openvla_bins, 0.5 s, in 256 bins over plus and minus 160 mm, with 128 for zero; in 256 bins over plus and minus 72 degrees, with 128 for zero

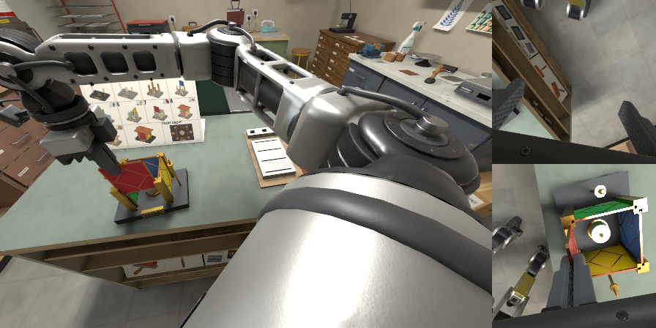R -293 10 364, 0 69 73, -27 -70 66, 2. L -247 169 63, 0 68 73, -60 58 -55, 110. Base. Head -53 47. Camera 461, 0 -69 -73

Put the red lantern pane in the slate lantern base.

129 159 161 128 128 128 1 128 128 128 128 128 128 255 128 128 128 128 128
